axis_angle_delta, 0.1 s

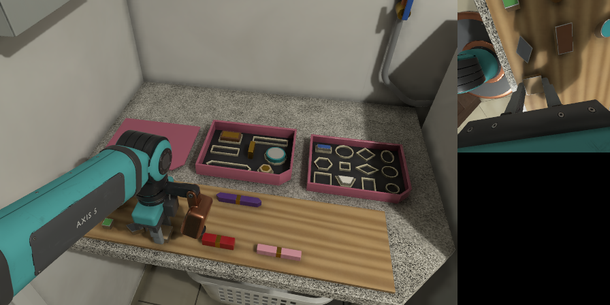R 354 -63 27, 0 0 -100, 99 -11 0, 35. Camera -86 -274 678, 73 10 -68, 11 -99 -2

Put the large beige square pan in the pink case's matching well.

position: 0.2 -0.4 2.1; gripper: 2.7
